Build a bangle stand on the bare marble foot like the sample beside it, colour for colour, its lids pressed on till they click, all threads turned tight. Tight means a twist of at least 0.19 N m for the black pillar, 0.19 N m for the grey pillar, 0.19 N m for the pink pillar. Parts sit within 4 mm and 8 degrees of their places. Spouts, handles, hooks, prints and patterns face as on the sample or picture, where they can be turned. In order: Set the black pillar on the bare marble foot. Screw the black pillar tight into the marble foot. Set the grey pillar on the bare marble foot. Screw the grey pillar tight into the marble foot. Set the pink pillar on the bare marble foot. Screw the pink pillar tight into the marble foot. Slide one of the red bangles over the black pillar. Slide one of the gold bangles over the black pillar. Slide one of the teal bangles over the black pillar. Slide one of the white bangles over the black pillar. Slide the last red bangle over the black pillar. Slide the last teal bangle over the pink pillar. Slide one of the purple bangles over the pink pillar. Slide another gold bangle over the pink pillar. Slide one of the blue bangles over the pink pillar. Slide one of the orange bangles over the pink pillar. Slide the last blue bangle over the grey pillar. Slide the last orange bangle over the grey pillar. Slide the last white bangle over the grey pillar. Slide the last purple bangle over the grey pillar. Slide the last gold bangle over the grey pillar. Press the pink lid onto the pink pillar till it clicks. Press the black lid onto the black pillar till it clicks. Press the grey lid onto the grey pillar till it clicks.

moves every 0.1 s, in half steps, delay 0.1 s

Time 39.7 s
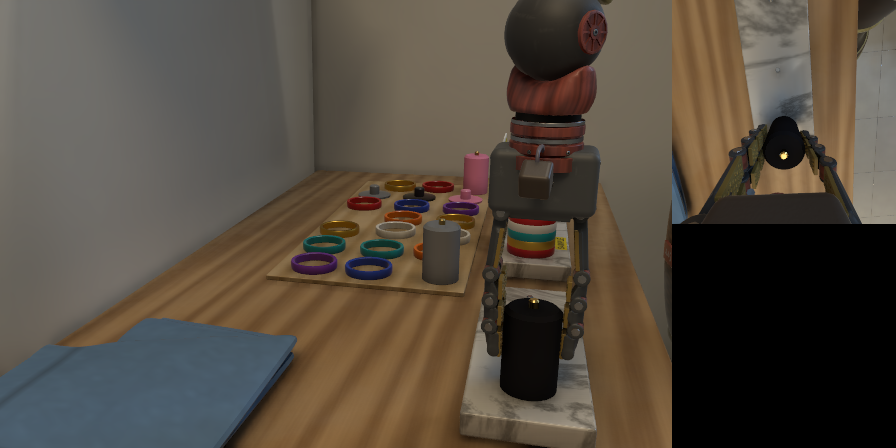C516 R544574404500600500592500462052e597420438

hold
R504496500500500500514
hold
hold
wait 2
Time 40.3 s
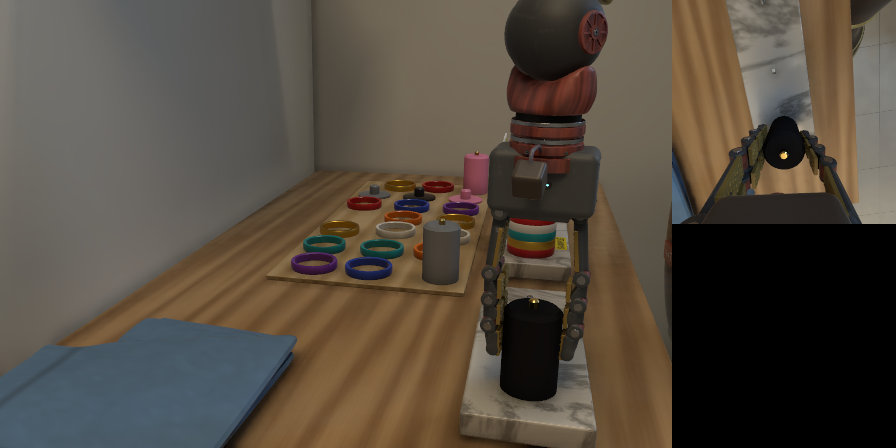C516 R544574403500600500592500461053e597420438

hold
hold
hold
R503496503499486502500
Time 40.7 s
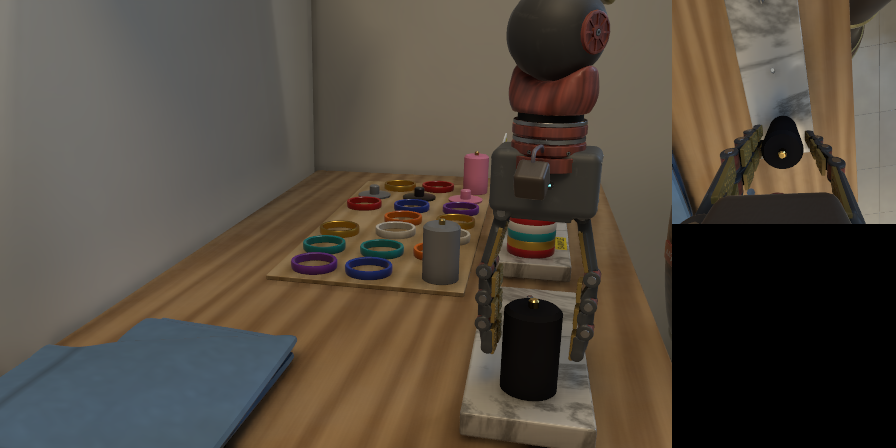C516 R544574403500600500592500461066e597420438

R504496501499458502500
R502496501500428500500
R502498501500406500500
R501498503500394500500
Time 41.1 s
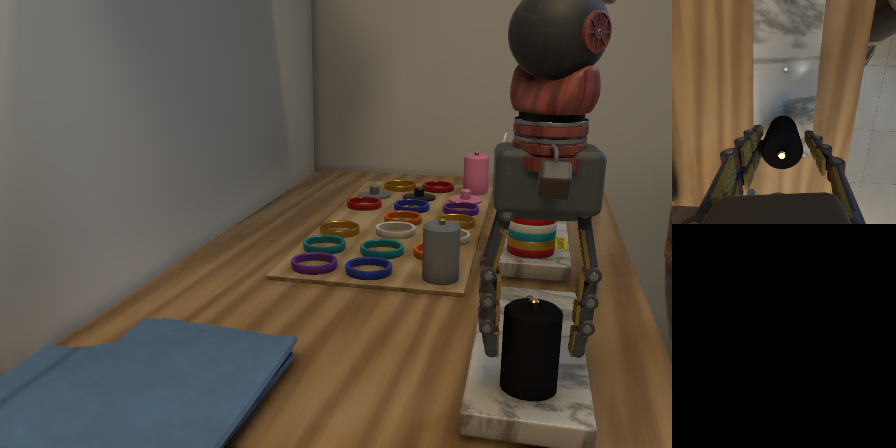C516 R545574403500600500599500490066e597420438

R503496503500390500500
R502496501500392500500
R504496501500392500500
R503496503500390500500
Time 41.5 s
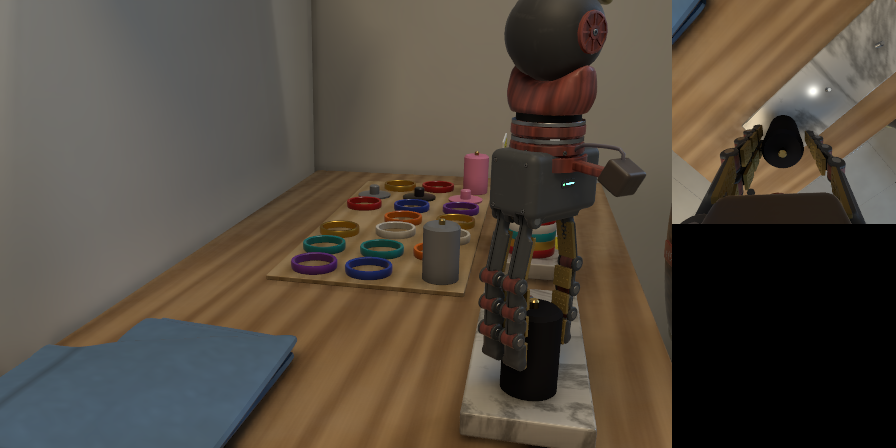C516 R544575403500600499577500564066e597420439

R501496503499390502500
R501496503499392502500
R504496501502392501500
R504496501502392501500
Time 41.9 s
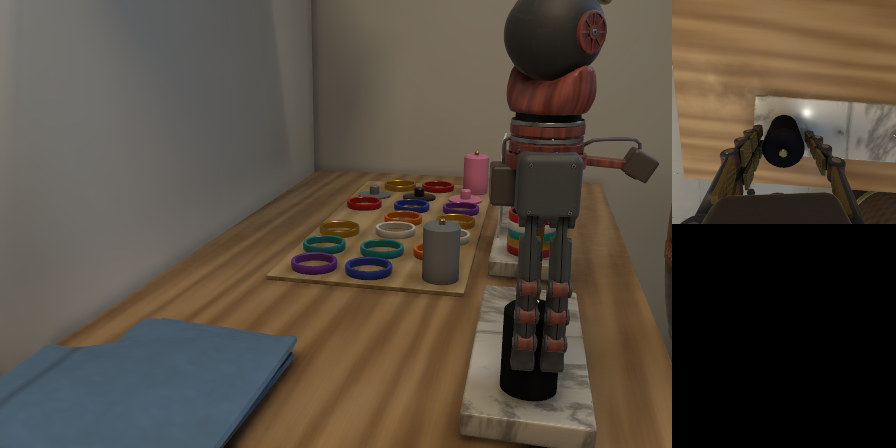C516 R544574403500600499507501600066e597420439

R502498501500390500500
R502498501500390500500
R501496503500392500500
R502496501500392500500
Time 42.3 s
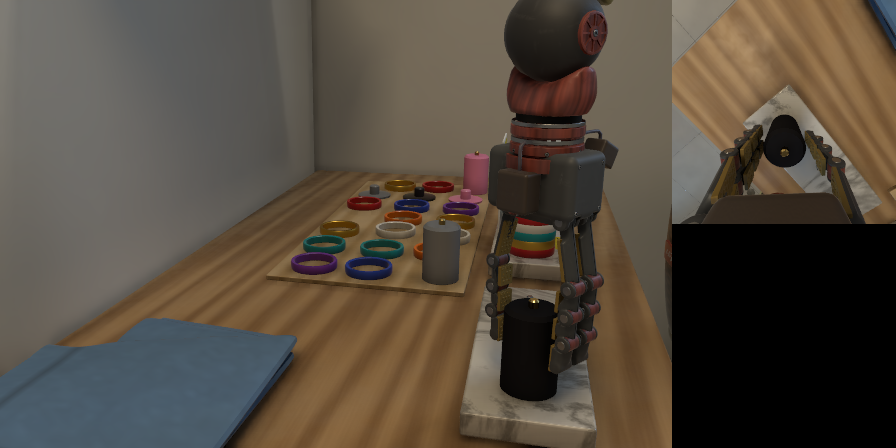C516 R544575403501600500432500573066e597421438

R502496501499392502500
R504496501499392502500
R504496501500390500500
R504496501500390500500
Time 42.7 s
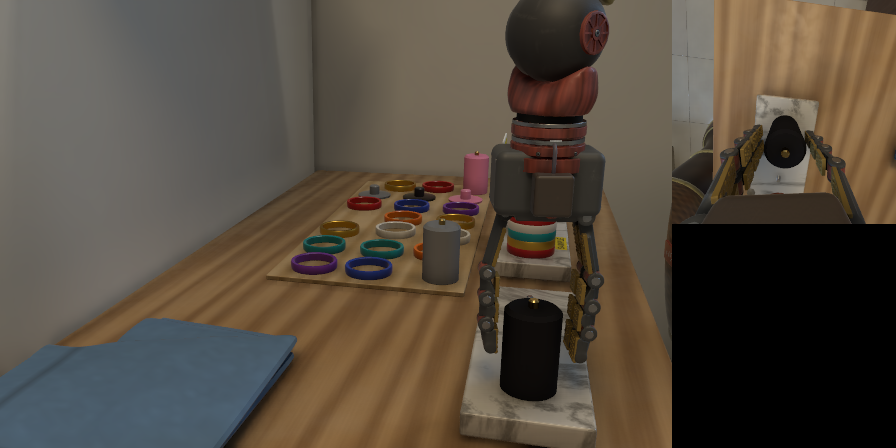C516 R544574403500600500400500502066e597420438

R501496503500392500500
R501496503499392502500
R502496501499392502500
R504496501502400501500
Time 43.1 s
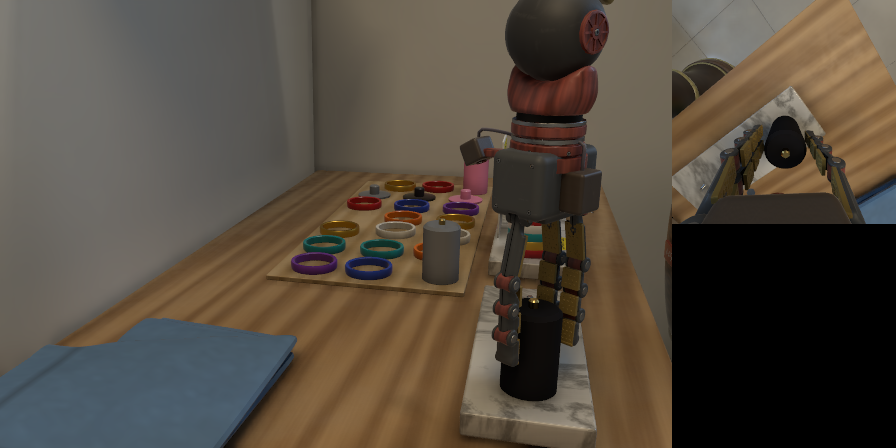C516 R544574403500600500430500429066e597420438

R504496501502414501500
R502498501500440500500
hold
R501496503500494500500
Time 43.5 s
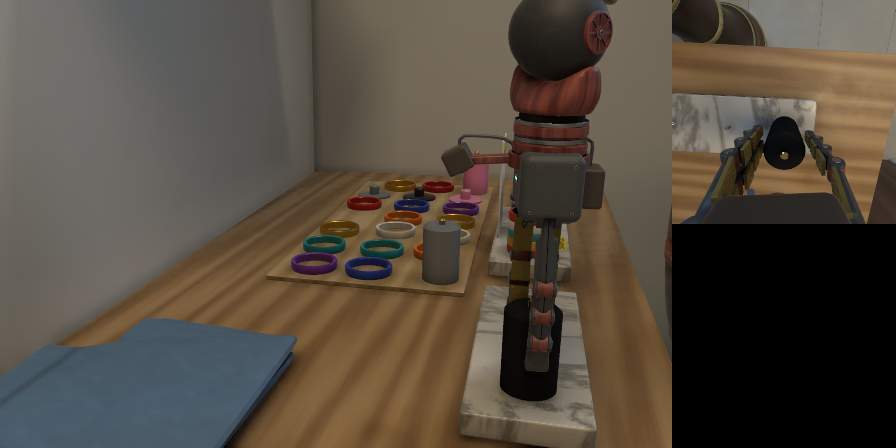C516 R544575403500600501485501401066e597420438

hold
hold
R504496501500500500480
hold
hold
